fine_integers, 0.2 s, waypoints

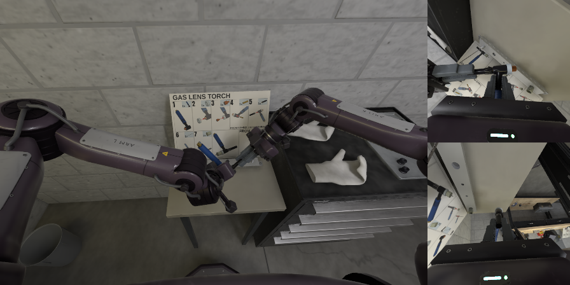R 474 -121 159, -22 68 -70, -97 -24 7, 13. L 459 -58 136, 68 -32 -65, -18 80 -58, 13. Base. Camera 135 -6 652, 66 -4 -75, -6 -100 0
47392,-12060,15876,-19918,16090,8959,1274,45913,-5758,13600,-5104,23236,-6604,1253,0,0,0

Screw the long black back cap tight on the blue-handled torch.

47410,-12040,15918,-12400,24979,11614,824,45938,-5823,13532,-5249,23251,-6667,26,-25,22,0
